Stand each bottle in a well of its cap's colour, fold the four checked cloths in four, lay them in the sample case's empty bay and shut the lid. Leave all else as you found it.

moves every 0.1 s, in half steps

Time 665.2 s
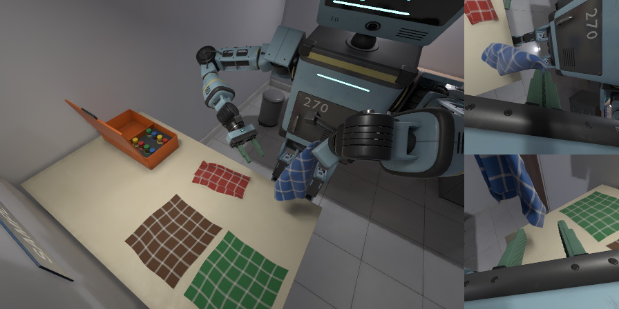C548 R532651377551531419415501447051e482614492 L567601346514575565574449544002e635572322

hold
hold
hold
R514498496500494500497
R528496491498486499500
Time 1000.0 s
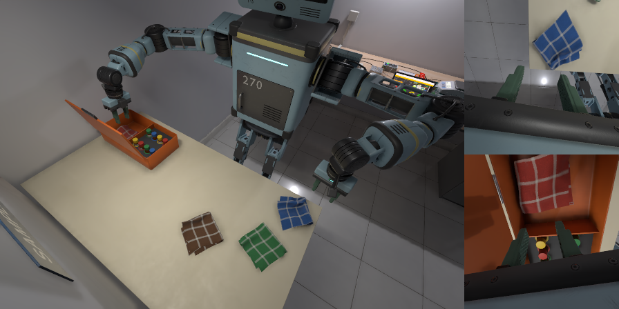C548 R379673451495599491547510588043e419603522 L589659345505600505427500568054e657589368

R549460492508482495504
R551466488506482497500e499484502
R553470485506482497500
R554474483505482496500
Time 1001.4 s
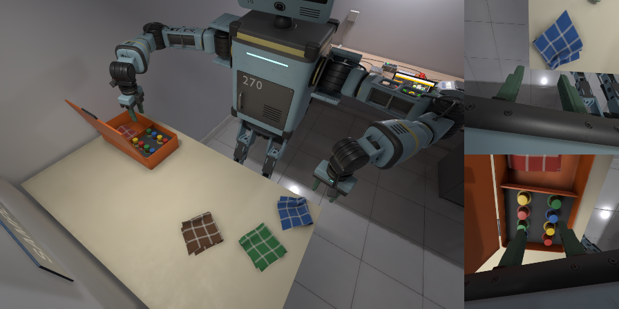C548 R403660444500600500523500597050e418600519 L589659345505600505427500568054e657589368

hold
R511498493500494500500
R527496486500486500500
R542494476500478500500
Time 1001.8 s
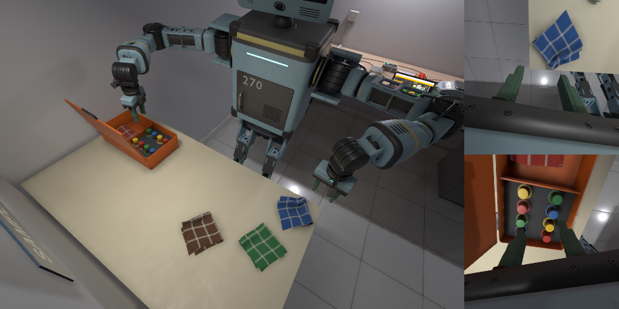C548 R407660442500600500516500599050e418600519 L589659345505600505427501568054e657589368

R553492469500472500500
R560492466501468498500
R561494464501466498500
R559496463500466500500e496496463
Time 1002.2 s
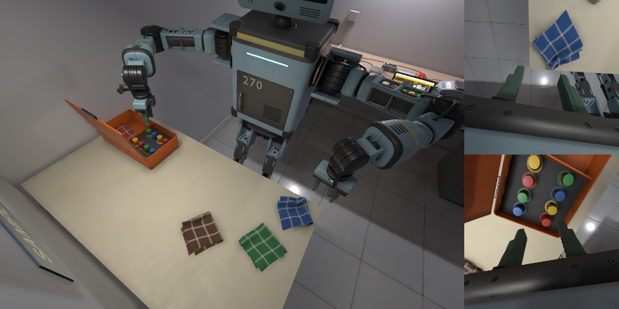C548 R419659434500600501492499600050e417601512 L589659345505600505427501568054e657589368

R558496465500468500500
R558498465498468499500
R556502463499466497500
R553502461500466500500
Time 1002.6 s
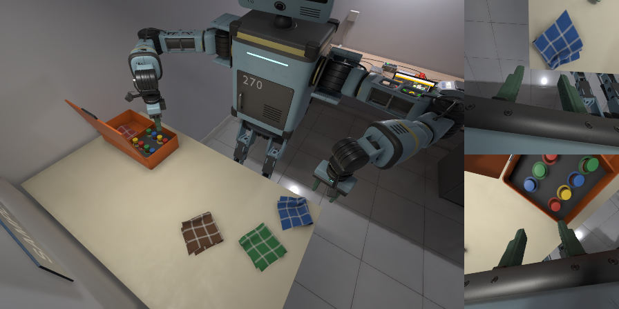C548 R432658426500600500467500594050e416601503 L589659345505600505427501568054e657589368

R553502461500466500500
R553506461500468500500
R550508462500468500500
R547508463501468498500e507500448
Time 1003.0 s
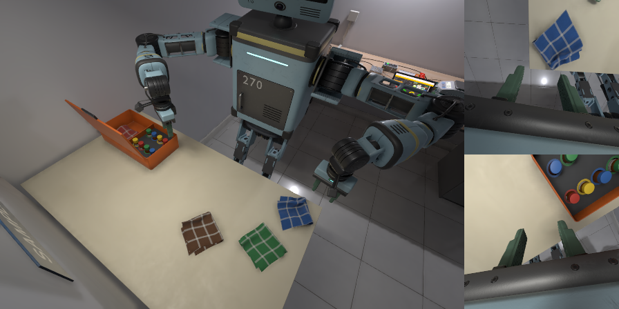C548 R443660418500600500445500583050e417603492 L589659345505600505427501568054e657589368

R545508464501468498500
R537508468500472500500
R529510475500478500500
R521508480498484499500
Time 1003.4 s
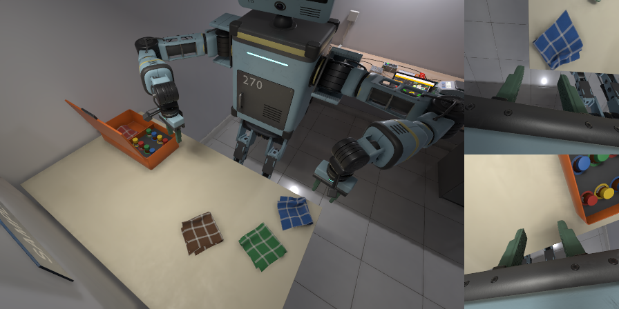C548 R451661412500600501430499571050e419603482 L589659345505600505427501568054e657589368

R515506486498490499500
R509502493500494500500
hold
hold
hold
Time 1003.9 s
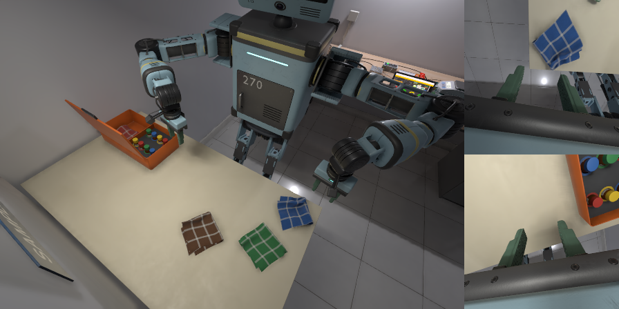C548 R452662410500600501427500568050e420604480 L589659345505600505427500568054e657589368

B500502502
B501506508
B502512517
B502519526
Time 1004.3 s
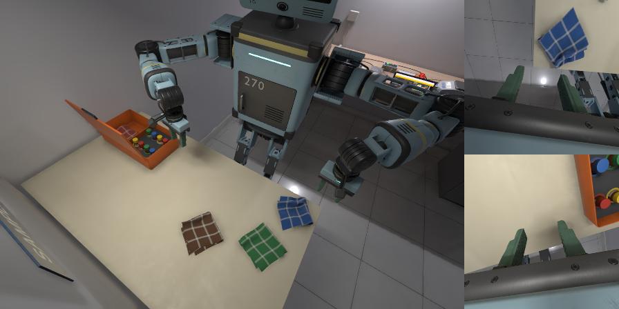C548 R456662405500600500425500566050e421604475 L596659345505600505425501566054e661589369

B503525534
B503529540
B503532545
B503534548
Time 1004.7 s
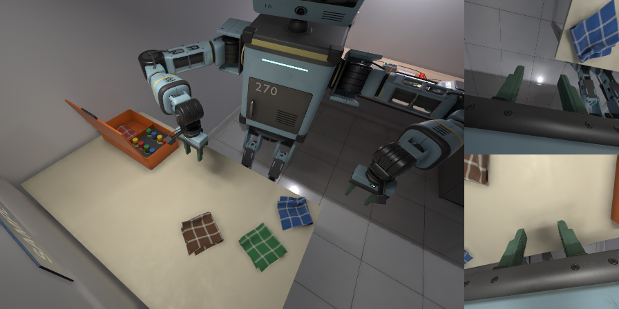C548 R476662385500600500417500556050e431604452 L622659343504600506417501556054e682589375

B504534549
B504534548
B503533546
B503530542
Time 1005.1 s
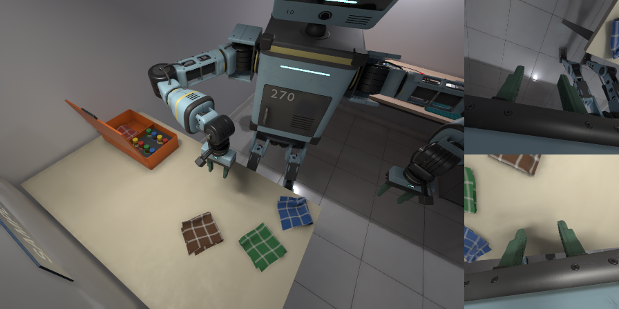C548 R501662366500600501410500543050e447604425 L651659345503600506410500543054e706589386

B503525536
B502520528
B501514520
B501507511
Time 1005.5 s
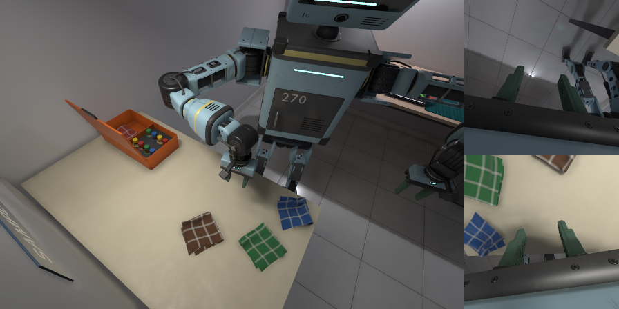C548 R515662357500600501407499536050e458604410 L667659348503600507407500536054e720589394

hold
hold
R497502501 L497500501 B500500500
R502516501503500499500e499534497 L499516502503500499500e502528497
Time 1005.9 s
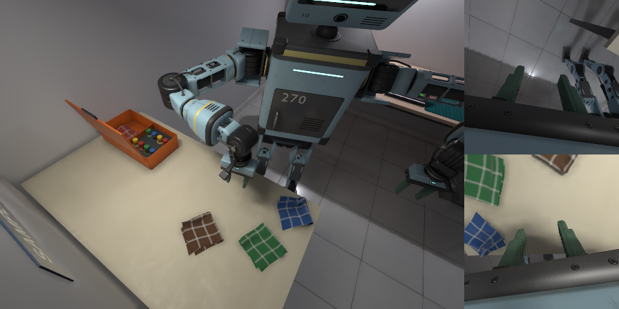C548 R515662357500600500407500536050e459604409 L666659348503600506407501536054e721589395

R505538503504500500500e496576491 L502538501504500500500e507564492
R502558504504500500500e494604487 L503556502504500500500e509584493
R500556500e493606489 L500554500e511584497
R498542499e494594490 L498542499e509572501
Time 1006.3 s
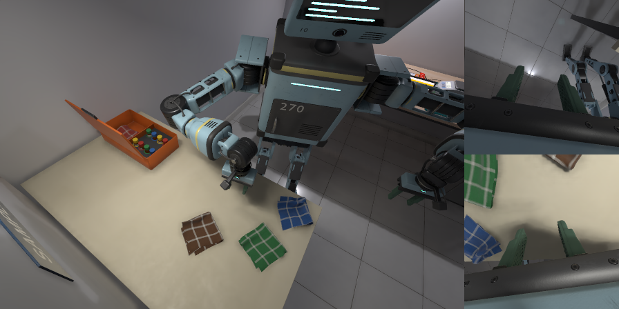C548 R516675357500600503407499536050e458623407 L667671348503599510407500536054e722605393

R500534500e496584491 L500536500e506564501
R499526497497500501500e499578490 L501530498497500501500e505556503
R500520496497500501500e502576489 L499522497497500501500e505552503
R500508496497500501500e506562490 L498508496495500501500e504542505
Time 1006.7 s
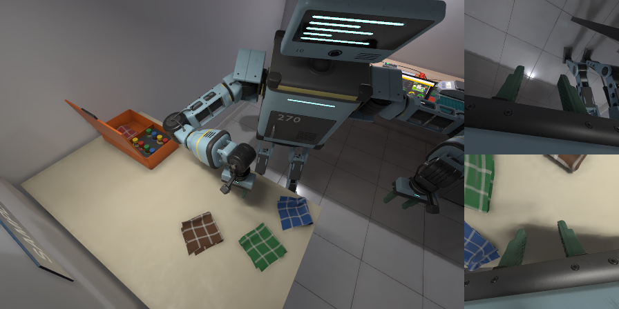C548 R515680357500600502407499536050e458641405 L667677348503600508407500536054e724618393

R499494497497500501500e506532494 L499496497
hold
hold
hold
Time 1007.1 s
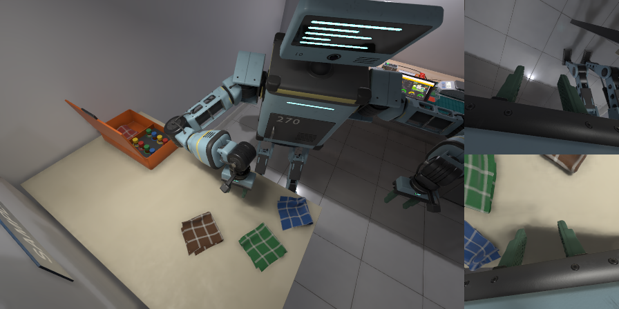C548 R515679357500600501407500536050e459645404 L667676348503600506407500536054e724620394

R500504500500498500500
R496506495500492500500
R490508489500486500500e493486500
R482512483500478500500e487474502
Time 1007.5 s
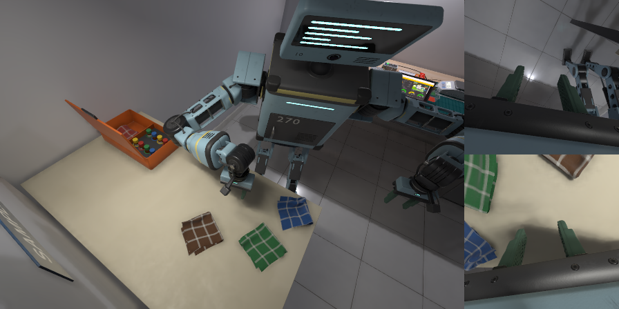C548 R514680355500600500404500528050e458644404 L667676348503600506407500536054e724620394

R478514478500472500500e487472502
R476516474501468498500e492482502
R474518473501466498503
R472518472500464500500
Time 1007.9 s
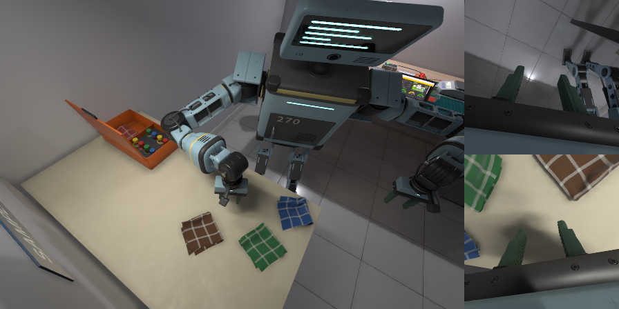C548 R509684349500600501400500504053e456640405 L667676348503600506407500536054e724620394

R472516472500464500500
R474516473500464500500
R475516471500466500500
R476516474500466500500
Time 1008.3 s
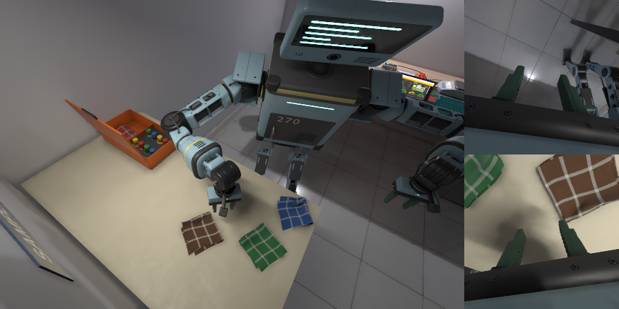C548 R503687343500600501402500478053e456640404 L667676348503600506407500536054e724620394

R477516475500468500500
R478514478500472500500
R483510481500476500500
R488508486500482500500
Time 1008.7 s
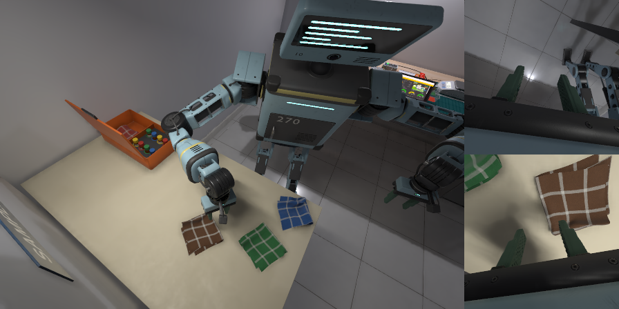C548 R499689339500600501409500458053e457640404 L667676348503600506407500536054e724620394

R492506490500488500500
R496504495
R498502499498498499500
hold
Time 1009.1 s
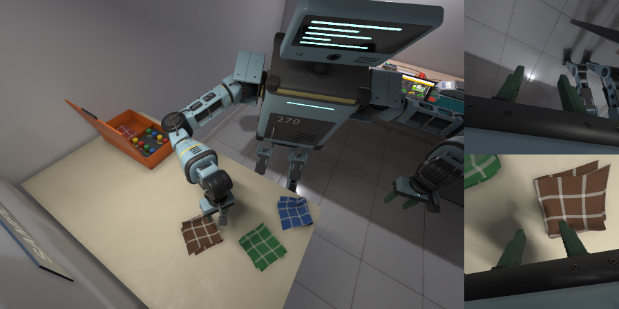C548 R498690338500600500411500455053e457640403 L667676348503600506407500536054e724620394

hold
R499508497
R496520495
R494532494502498501500
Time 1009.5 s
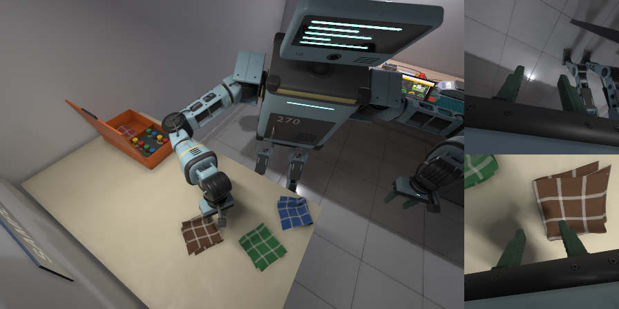C548 R497693337500600500411500455053e457640404 L667676348503600506407500536054e724620394

R492542493502498501497
R494546494
R495546497
R498540499
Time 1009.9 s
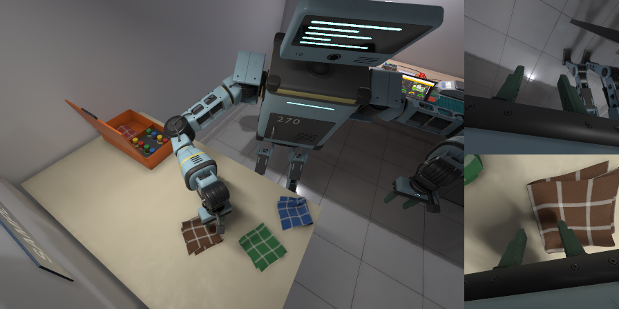C548 R496702336500600501411500454050e459644403 L667676348503600506407500536054e724620394

R498532499
R500524500e502502501
R500518500
R501508498
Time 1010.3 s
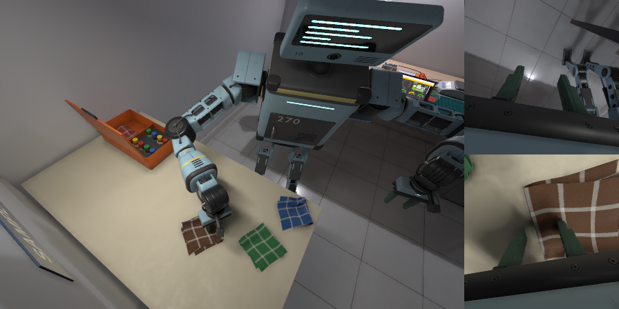C548 R496707336500600501411500454050e459645404 L667676348503600506407500536054e724620394

hold
R500500500
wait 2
R500506500
R500512500
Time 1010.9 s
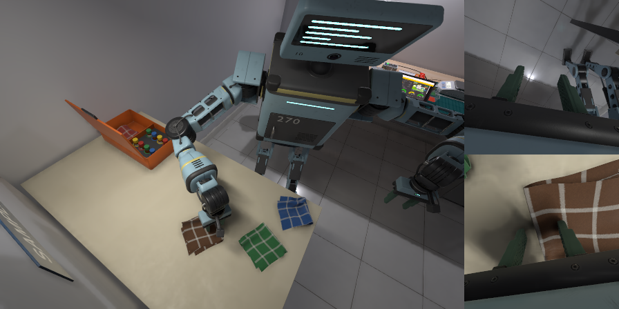C548 R496709336500600501411500454050e460646404 L667676348503600506407500536054e724620394

R500512500
R500508500
R500510500
hold
hold
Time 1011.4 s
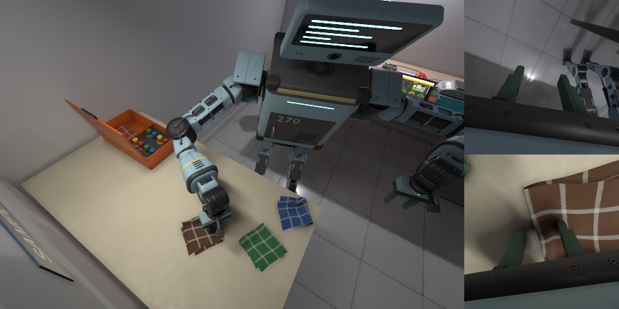C548 R496709336500600500411500454050e460646403 L667676348503600506407500536054e724620394

R499508502501498498496
hold
R499508502501500498500
hold
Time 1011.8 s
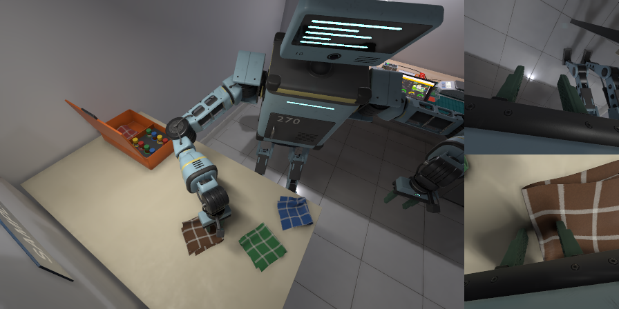C548 R496709336500600500411500454046e460646404 L667676348503600506407500536054e724620394

R501508503501500498495
hold
R501508503501500498495
hold
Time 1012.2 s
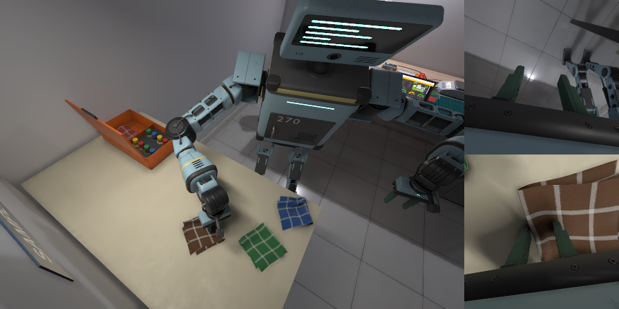C548 R496709336500600499411499454037e460646404 L667676348503600506407500536054e724620394

R502508504503500499496
hold
R502508504503500499495
hold
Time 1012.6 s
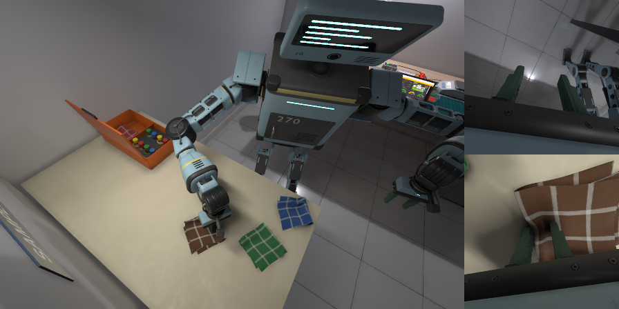C548 R496709336499600500411499454028e460646404 L667676348503600506407500536054e724620394

R501508503501500498494
hold
R501508503501500498496
hold
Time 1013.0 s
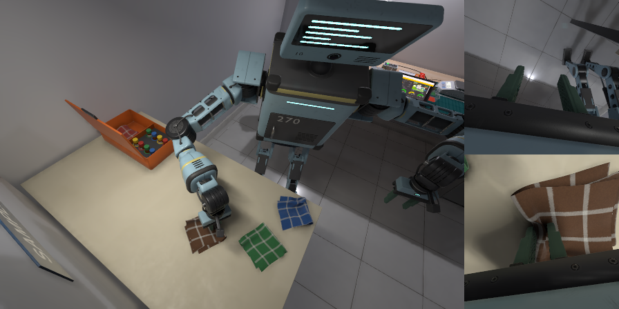C548 R496709336500600499411500454019e460646404 L667676348503600506407500536054e724620394

R501508503503500499494
hold
R501510503502500501493
R499508502500500500493
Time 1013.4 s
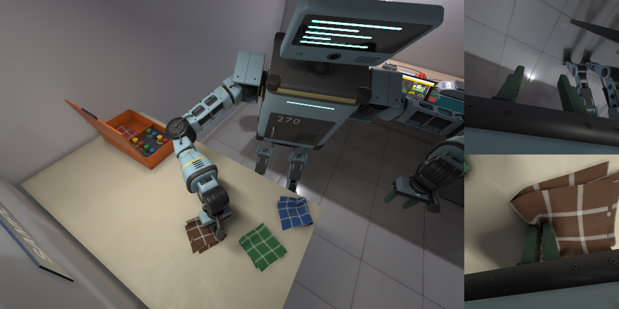C548 R496709336500600500411499454007e460646404 L667676348503600506407500536054e724620394

hold
hold
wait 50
R499498502
R498486499
